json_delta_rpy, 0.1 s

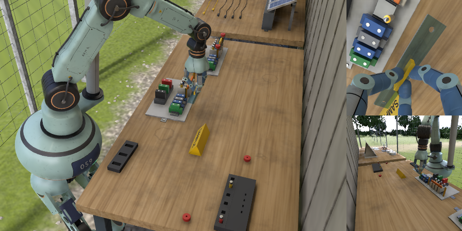R 276 413 113, 1 -1 -100, 95 30 1, 9, tips 0 -9 147, 12 8 147, -11 8 147. Base. Camera 929 -682 935, -46 65 -60, 82 57 0

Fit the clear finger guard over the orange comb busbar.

{"arm": {"position": {"x": -16.7, "y": 18.3, "z": 5.0}, "rotation": {"roll": 0.0, "pitch": 0.1, "yaw": 0.2}, "grip": 0.00}}
